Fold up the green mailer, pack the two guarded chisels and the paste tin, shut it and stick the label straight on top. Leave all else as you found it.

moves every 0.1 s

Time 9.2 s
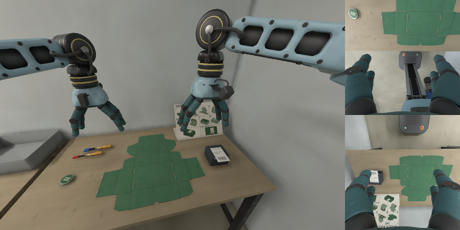C528 R525544325500600500402500480112t519434631i519566631m481566631r481434631e585508280 L443552329500600500598500520112t519566631i519434631m481434631r481566631e415513260 E489528

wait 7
R500500499
R499502503501497500500
R497506511502492501500
R495512521504485502500
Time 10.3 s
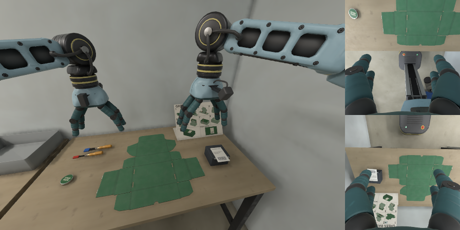C528 R525545327499600501403500475112t519434631i519566631m481566631r481434631e585508281 L443552329500600500598500520112t519566631i519434631m481434631r481566631e415513260 E489528

R493519533507478502500
R492526543509471502500
R491532553512464501500
R490539560514457500500
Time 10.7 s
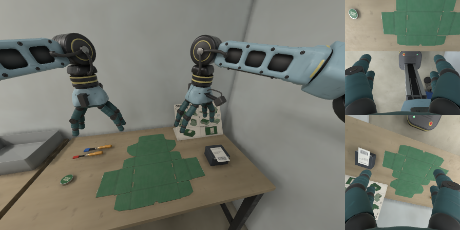C528 R523552338496600508413501451112t519434631i519566631m481566631r481434631e583513287 L443552329500600500598500520112t519566631i519434631m481434631r481566631e415513260 E489528

R491546567517451497500
R492554571520446494500
R494561574522442490500e493541532
R497566573523438486500e493547532
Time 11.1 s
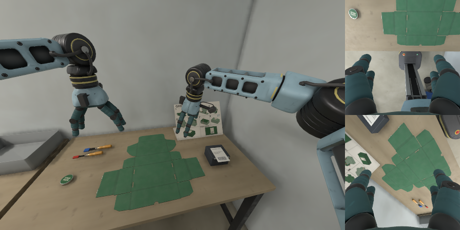C528 R520571364492596525461520410112t519434631i519566631m481566631r481434631e580522297 L443552329500600500598500520112t519566631i519434631m481434631r481566631e415513260 E489528

R500571571524436482500e493551530
R503575566524435478500e494553525
R505578559524435474500e495555521
R508580551524436471500e496555517
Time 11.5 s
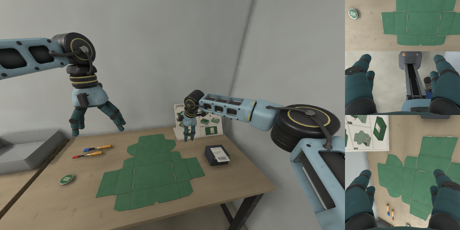C528 R520595386490590542535542416112t519434631i519566631m481566631r481434631e578538305 L443552329500600500598500520112t519566631i519434631m481434631r481566631e415513259 E489528

R509579542523437468500e497555513
R511578533521440467500e497552509
R511574524519445467500e498550506
R510568516517450468500e498547502
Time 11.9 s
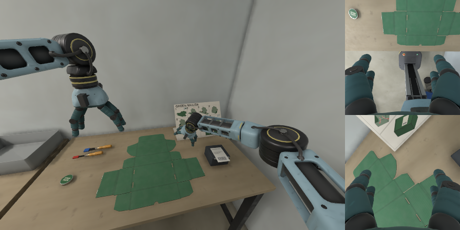C528 R523619397489583554589533467112t519434631i519566631m481566631r481434631e577555309 L443552329500600500598500520112t519566631i519434631m481434631r481566631e414513259 E489528

R509561510515455471500e498541500
R508552505513461474500e498533499 L500499498
R507542502510469479500e498526498
R506532499508477484500e499521498
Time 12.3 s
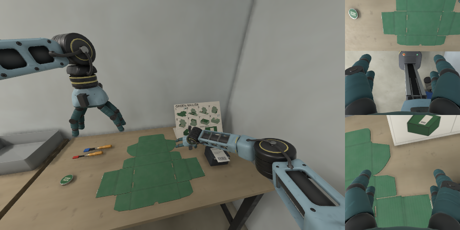C528 R526636400488579560599507510112t519434631i519566631m481566631r481434631e577566309 L443552329500600500598500520112t519566631i519434631m481434631r481566631e414513259 E489528

R504521498505485489500e499515498
R502511498
hold
hold
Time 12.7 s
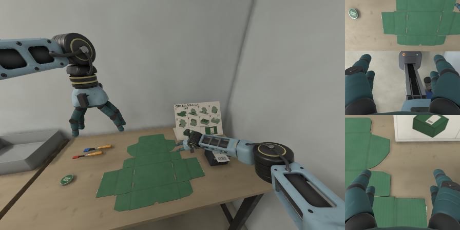C528 R526640400488578561598500520112t519434631i519566631m481566631r481434631e577570308 L443552329500600500598500520112t519566631i519434631m481434631r481566631e414513259 E489528

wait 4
R500498497
hold
R501498497
hold
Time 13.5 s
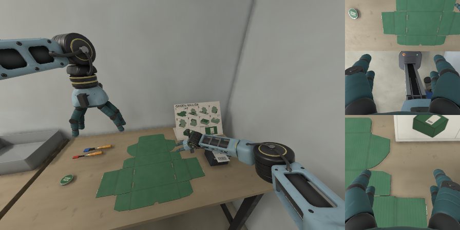C528 R527640399488578561598500520112t519434631i519566631m481566631r481434631e577570308 L443552329500600500598500520112t519566631i519434631m481434631r481566631e414513259 E489528

hold
hold
R500516499t500506500i500494500m500494500r500506500 L493518508504500501500t500494500i500506500m500506500r500494500
R499531499500499500500t500512500i500488500m500488500r500512500 L485536517507500501500t500488500i500512500m500512500r500488500
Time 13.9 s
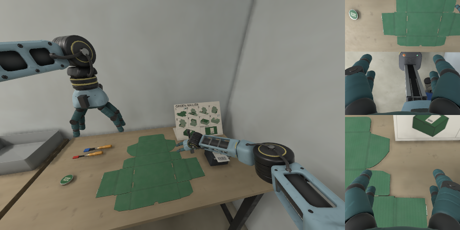C528 R527642399488578561598500520110t519437631i519563631m481563631r481437631e577570308 L442555330499600501598500520110t519563631i519437631m481437631r481563631e414513260 E489528

R499531498t500512500 L479551525510500502500t500488500i500512500m500512500r500488500
Rt500511500i500489500m500489500r500511500 L477556528511500502500t500489500i500511500m500511500r500489500
R500507498500500500500t500511500i500489500m500489500r500511500 L476558528511500502500t500489500i500511500m500511500r500489500
Rt500511495i500489498m500489498r500511498 L477558527512500502500t500490498i500511498m500511498r500489498
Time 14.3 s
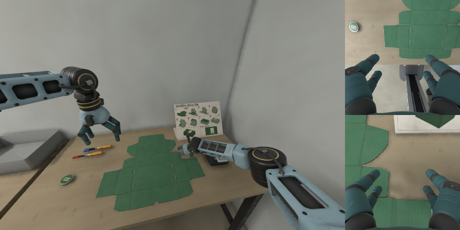C528 R527648399487578561598500521081t519453631i519549631m481549632r481451631e575574308 L435573340497599512598500520080t519548631i519451631m481451631r481549631e409519261 E489528

Rt500511490i500489493m500489493r500511493 L477558527512500502500t500493501i500512501m500512501r500488501e484528510
Rt500517482i500488486m500488486r500512486 L477558528512500502500t500497499i500503500m500503500r500497500e486530511
Ri500484483m500484483r500516483 L476559529512500502500t500499498i500501498m500501498r500499498e485535512
Rt500504500i500490498m500490498r500510498 L476559529512500502500t500500498e488535512
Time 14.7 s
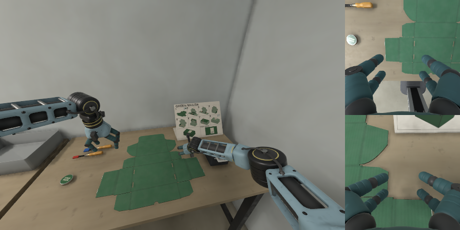C528 R527648399487578561598500520046t519471614i519533618m481533618r481467618e575574308 L428591349495597524598500520069t519542630i519457630m481457630r481543630e404528264 E489528

Rt500501498i500497495m500497495r500503495 L476559529512500503500
Rt500503498i500498499m500498499r500502499 L477558529513500503500e494536513
Rt500512491i500485491m500485491r500515491 L477558529513500503500e495539513
Rt500500499i500499498m500499498r500501498 L477559528513500502500
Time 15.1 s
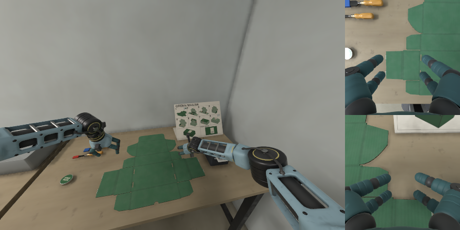C528 R527648399487578561598500520038t519474613i519528616m481528616r481472616e575574308 L421608358493594534598500520069t519543629i519457629m481457629r481543629e401538268 E489528

Rt500506496i500489494m500489494r500511494 L476559528512500502500
Rt500495501i500505498m500505498r500495498 L476559528512500502500
L477558529512500503500
Re497500500 L478558527512500503500e512548515
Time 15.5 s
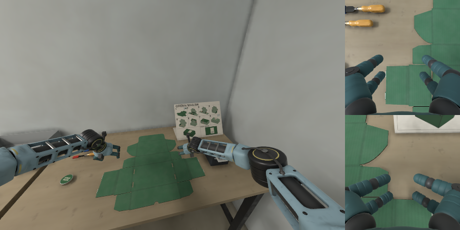C528 R527648399487578561598500520038t519473612i519526612m481526612r481474612e575574308 L413629369491588547598500520069t519543629i519457629m481457629r481543629e402551272 E489528

L484557519
L491554510
L496538503
L499521500
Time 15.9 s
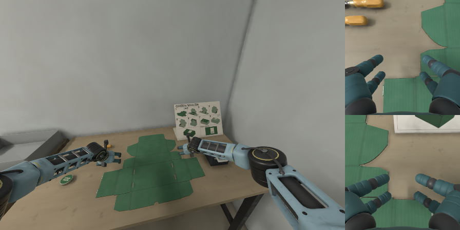C528 R527648399487578561598500520040t519472613i519528612m481528612r481472612e575574308 L409645373490585551598500520069t519543629i519457629m481457629r481543629e406564275 E489528

hold
hold
L500500498
hold
hold
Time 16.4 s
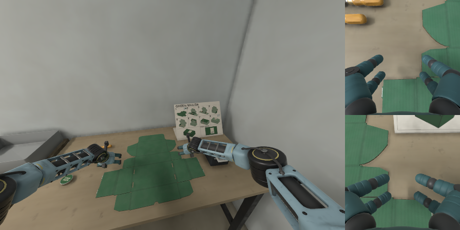C528 R527648399487578561598500520040t519472613i519528612m481528612r481472612e575574308 L409646373489585552598500520069t519543629i519457629m481457629r481543629e407565276 E489528

hold
L501498497
hold
hold
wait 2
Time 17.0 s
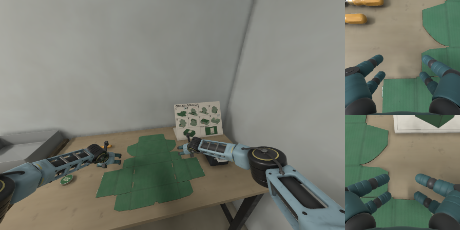C528 R527648399487578561598500520040t519472613i519528612m481528612r481472612e575574308 L409646373489585552598500520069t519543629i519457629m481457629r481543629e406565276 E489528

R499512500501500501500 L500513499501500500500
R499524501502500501500 L500525499
R498528501 L500528499
R500523499500500500500 L500522498500500500500
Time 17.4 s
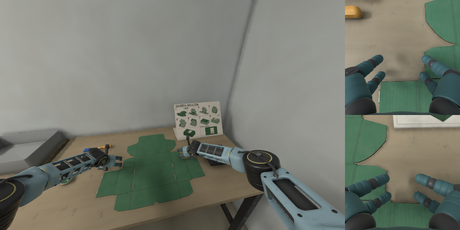C528 R526655400487577562598500520040t519472613i519528612m481528612r481472612e572578307 L409653373489585552598500520069t519543629i519457629m481457629r481543629e408569276 E489528

R502515489493500498500 L502513490494500499500
R505508479484500496500 L504506481487500498500
R508508468476500495500 L507506471481500496500
R509508462472500494500m500501501r500499501 L509506466478501495500
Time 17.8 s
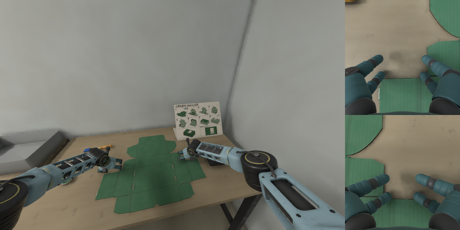C528 R527657396489585552598500520040t519472613i519528612m481527611r481473611e570578309 L410654370491589544598500521069t519543629i519457629m481457629r481544629e409571278 E489528

R509508457473500495500 L510506461481501496500
R510507453477499496500m500502502 L511505457485501497500m500501501r500499501
R511506452484500497500r500498502 L511505455490500498500
R511505454 L510504455m500502501r500499501
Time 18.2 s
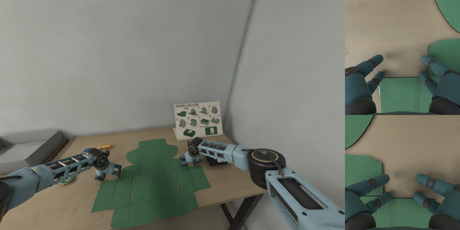C528 R531659380494596528598500520040t519472613i519528612m481527611r481473611e574576308 L414655356494596527598500520069t519543629i519457629m481456629r481543629e404567275 E489528

R510503459r500497502 L509503460497500499500
R508502466m500503503 L508502467
R506502476r500497503 L506502477
hold
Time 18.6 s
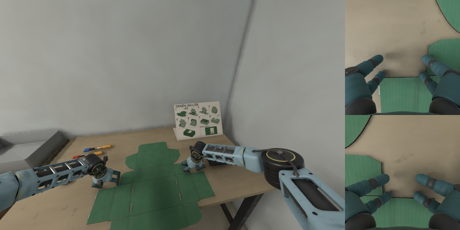C528 R533659371495596526598500520040t519472613i519528612m481528612r481472612e583573306 L416655347495597526598500520069t519543629i519457629m481457629r481543629e398563270 E489528

Rm500503502
hold
hold
Rr500498501 Lm500502501 B499500500
B490499499
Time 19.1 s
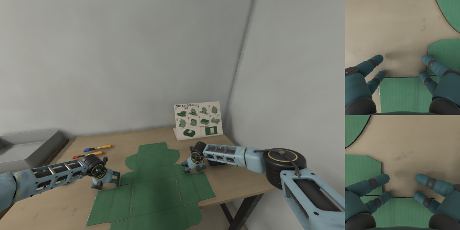C528 R534659370495597525598500520040t519472613i519528612m481528613r481472613e584573305 L416655345495597525598500520069t519543629i519457629m481457629r481542629e397562269 E489528

B477499498
B467499498
Lr500501500 B468499498
B479499499
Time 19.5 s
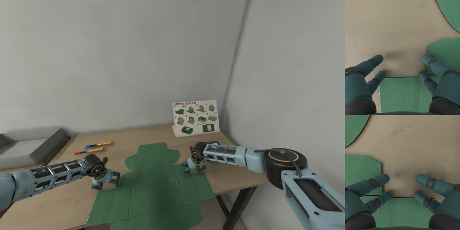C528 R534658370495597525598500520040t519472613i519528612m481529613r481471613e585573306 L416655345495597525598500520069t519543629i519457629m481458630r481542629e397562270 E489528

Lm500501500
Rr500500499 Lm500499499
Rm500501500r500501499
hold
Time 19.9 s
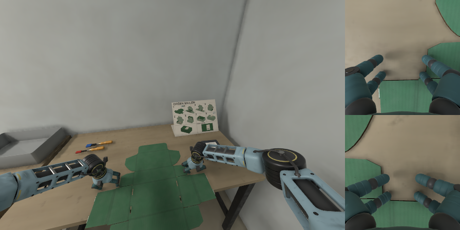C528 R534659370495597525598500520040t519472613i519528612m481528612r481472612e584573306 L416655346495597524598500520069t519543629i519457629m481458629r481543629e397563269 E489528

Lm500499500
hold
hold
R495489501497500501500r500499501 L512488497498500500500
R489480501493500503500 L525478494496500499500m500498501
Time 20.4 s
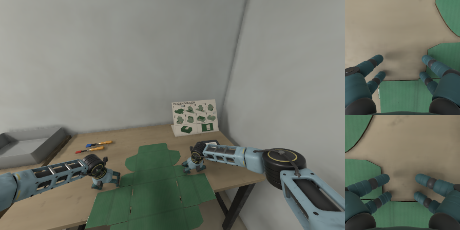C528 R534659370495597524598500519040t519472613i519528612m481528613r481472612e584573306 L417655345495597524598500520069t519543629i519457629m481457629r481543629e397562269 E489528

R482479501489499506500 L542477488495500499500m500499501
R478485497486499507500m500500499 L555485481493500499500
R475493495484499508500m500499499 L563494477491500498500m500501500
R474498495483499509500 L566499477490500498500
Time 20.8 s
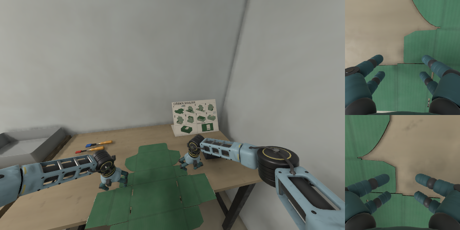C528 R527653369489599511598509520040t519472613i519528612m481529613r481471613e579573307 L432649340496598518598500520069t519543629i519457629m481456629r481543629e400559272 E489528

R478505496486499508500 L566501477490501498500
R484510497490499506500 L567501476490501498500
R491510497 L567501475491501498500e533503521
L565502476491500498500e536504520
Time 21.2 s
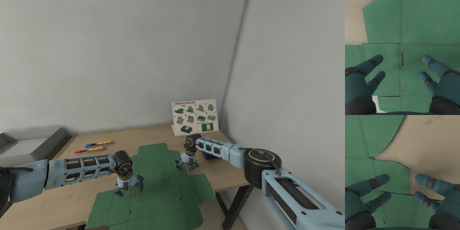C528 R521656368481598497596519519040t519472613i519528612m481528612r481471613e570577308 L453650333498600507598500519069t519543629i519457629m481457629r481543629e409559278 E489528

R499502498499500500500 L550508482493500498500
L534515488
L517520493497500499500
L507521496
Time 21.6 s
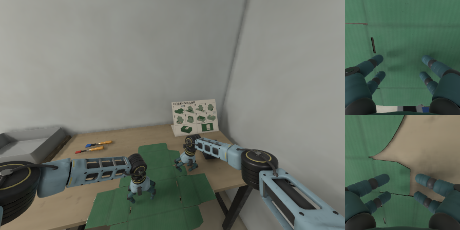C528 R520656368481598496596519519040t519472613i519528612m481528612r481471613e569577308 L467654328500600500598500520069t519543629i519457629m481457629r481543629e417562282 E489528

L502515498
hold
L499508498
hold
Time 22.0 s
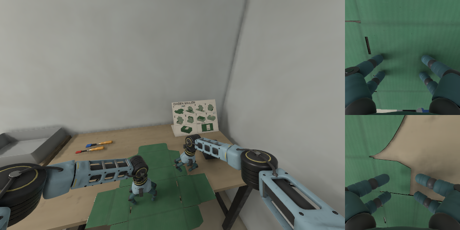C528 R520656369481598496596519519040t519472613i519528612m481528612r481471613e569577309 L467656329500600500598500519069t519542629i519457629m481456629r481543629e419564283 E489528

hold
R500500499
hold
Li500501501
Lt500502500m500502501
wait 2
R499500501
R499500502 Lr500501501
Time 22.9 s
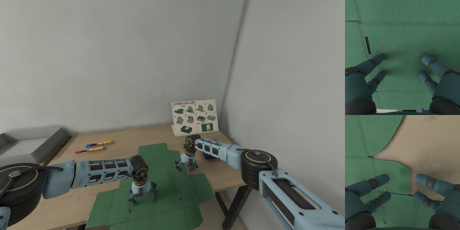C528 R520657369481598496596519519040t519472613i519528612m481528612r481471613e568578309 L467656329500600500598500519069t519543629i519457629m481457629r481543629e418564283 E489528

hold
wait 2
Lm500502501
hold
R500503499
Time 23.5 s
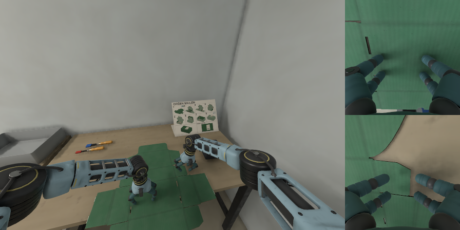C528 R520657369481598496596519519040t519472613i519528612m481528612r481471613e568578309 L467656329500600500598500519069t519543629i519457629m481457629r481543629e419564283 E489528

R500509500
R500511500
hold
R497504499 Lt500502501
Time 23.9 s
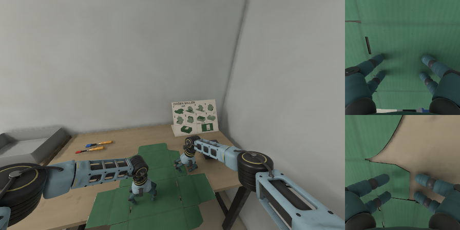C528 R520659369481598496596519518040t519472613i519528612m481528612r481471613e566579309 L467656329500600500598500519069t519543629i519457629m481457629r481543629e419564283 E489528

R493502498
R489502497
R487502497i500501501m500501501
R488498497
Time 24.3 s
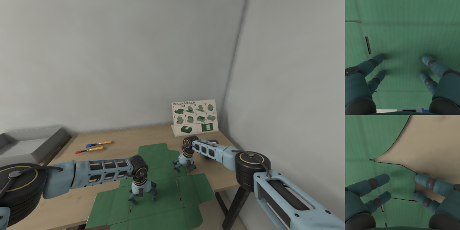C528 R517659369482598496596519519040t519472613i519528612m481528612r481471613e564579309 L467656329500600500598500519069t519543629i519457629m481457629r481543629e418564283 E489528

R491490498 Lt500502500
R493483498i500501501
R492478498 Lm500503500
R490476497
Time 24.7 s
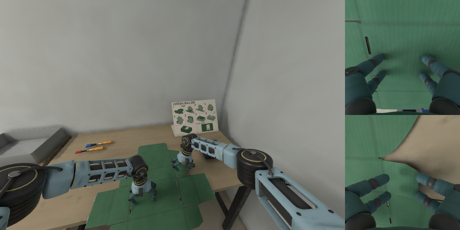C528 R515654368482598496596519518042t519472613i519530614m481530614r481471613e565577309 L467656329500600500598500519069t519543629i519457629m481457629r481543629e418564283 E489528

R487476497i500499499
R484478496m500498498 Lr500501500
R481480496i500498498m500497498
R478483495i500497498 Lt500502500
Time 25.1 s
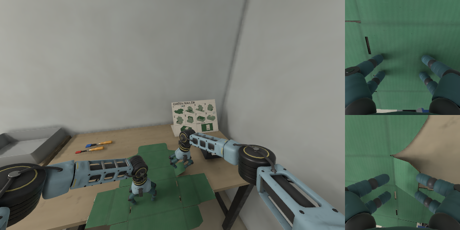C528 R512647368482598496597518519042t519472613i519529613m481530614r481471613e565574310 L467656329500600500598500520069t519543629i519457629m481456629r481542629e418564283 E489528

R475486494m500497498
R472491494i500498498m500497498 Li500501500
R469497493501500502500
R466503493503500504500 Lt500503500
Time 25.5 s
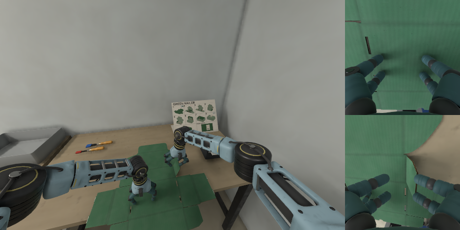C528 R504642367482598497597518519037t519472613i519525609m481525609r481471613e562571311 L467656330500600500598500519069t519543629i519457629m481457629r481543629e418564284 E489528

R464510492506500507500m500501501 Lm500504501r500502501
R464519492508499508500i500504504m500503504
R465528493510500507500i500506505m500506506 Lr500501501
R468534493509500505500i500510507m500510509 Lt500501500
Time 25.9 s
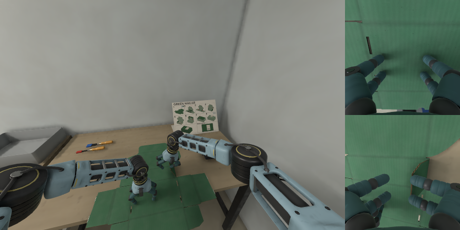C528 R494644365476597504595522521032t519472613i519519607m481518605r481471613e560573311 L467656330500600500598500519070t519545629i519459629m481458629r481544629e419564284 E489528

R473538494507500504500i500513508m500514511 Lt500500499r500499500
R478527496i500504502m500511507 Li500498500m500502500
R486516496i500500499m500507503 Lt500499500
R498499499501500501500 Lm500503501
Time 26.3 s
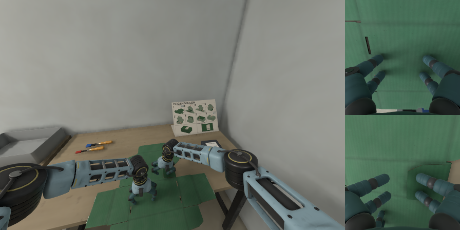C528 R486654363474596510595524522041t519472613i519529613m481531615r481471613e555578309 L467656329500600500598500519071t519544628i519457629m481457629r481543628e419564283 E489528

R512480502498500500500m500502500 Lm500503501r500500501
R525466505496500499500 Lt500498501
R536457507493500499500m500501499 Li500500501
R542459499492500499500m500500498
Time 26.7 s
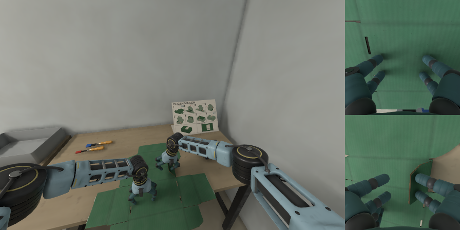C528 R494645364474596506595524521040t519472613i519528612m481531615r481471613e561574310 L467656329500600500598500519071t519544629i519457629m481456629r481542629e419564283 E489528

R544467485492500501500m500498498 Li500500501
R543478467493500503500m500498498 Lt500498500
R540487453495499505500e565490485 Lm500504501r500501501
R537496444497499506500m500499499e567491478 Lt500497500
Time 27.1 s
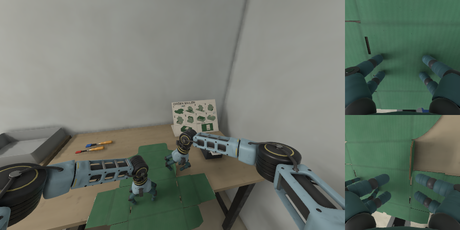C528 R507637354471596500594529520040t519472613i519528612m481529613r481471613e579569308 L467656329500600500598500519071t519543629i519457629m481456629r481542629e418564283 E489528

R535502440497499506500e563495473
R534508439497500506500
R534514439496500506500
R533520441496500505500 Li500501501m500505501
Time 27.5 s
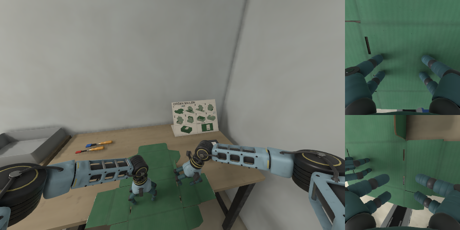C528 R518640336464593498592535519040t519472613i519528612m481528612r481471613e598568299 L467656329500600500598500519070t519542629i519457629m481456629r481542629e418564283 E489528

R533525442495499505500 Lr500502501
R533529444495499504500 Lm500505500
R533531445495499504500 Li500501500
R527525454496500503500 Lm500505500
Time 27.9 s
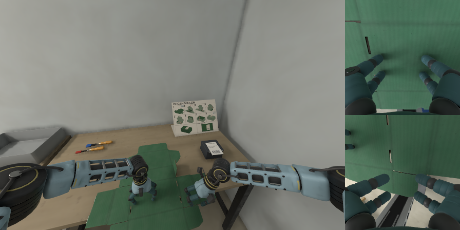C528 R529649318460591494590540518040t519472613i519528612m481528612r481471613e611570288 L467656329500600500598500519069t519542629i519457629m481457629r481542629e418564283 E489528

R517516470497500502500 Li500501500m500505500
R508507486498500501500 Lt500500501
R502503495
hold
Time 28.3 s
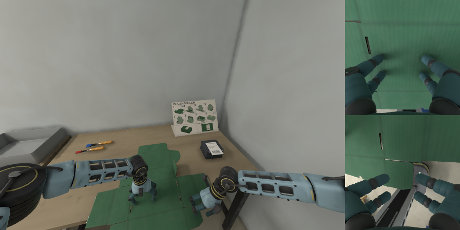C528 R532652313458591492589542517040t519472613i519528612m481528612r481471613e615570282 L467656329500600500598500519069t519542629i519457629m481457629r481543629e418564283 E489528

hold
Lr500502500
Lt500500499
R500508500
R500522500
R495530499
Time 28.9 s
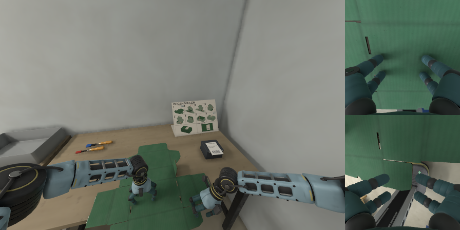C528 R532654313459591492589542517040t519472613i519528612m481528612r481471613e614571283 L467656329500600500598500519069t519542629i519457629m481458629r481543629e418564283 E489528

R487528497
R480516496500500499500e485508516 Lm500504501
R475503495501500497500 Lt500501501
R474488494502500492500
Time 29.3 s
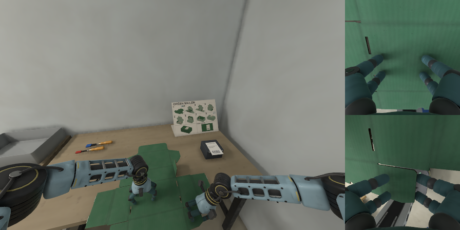C528 R527661312459591492589541517040t519472613i519528612m481528612r481471613e610575287 L467656329500600500598500519069t519542629i519457629m481457629r481543629e418564283 E489528

R476474494503500485500
R475466495504500484500
R471464495503500487500
R464471494
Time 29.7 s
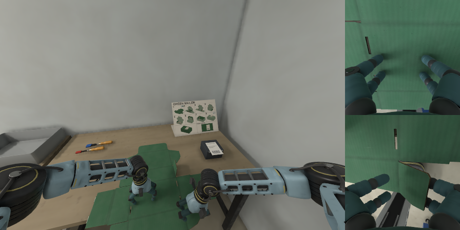C528 R520654310472596494594529518041t519472613i519528613m481528613r481471613e603573295 L467656329500600500598500519069t519542629i519457629m481457629r481543629e418564283 E489528

R458480492 Lm500503500
R455493491e463503524
R455505491
R459516492
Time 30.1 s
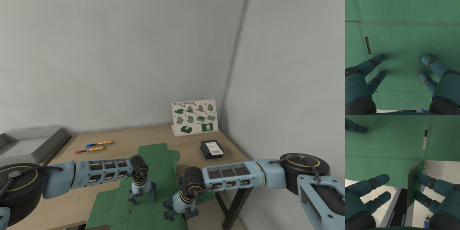C528 R506648308476597495595524519041t519472613i519529613m481529613r481471613e592574302 L467656329500600500598500519069t519542629i519457629m481458629r481543629e418564283 E489528

R467525493i500499500 Lt500502500
R477524495 Lm500503501
R487517497
R500500500
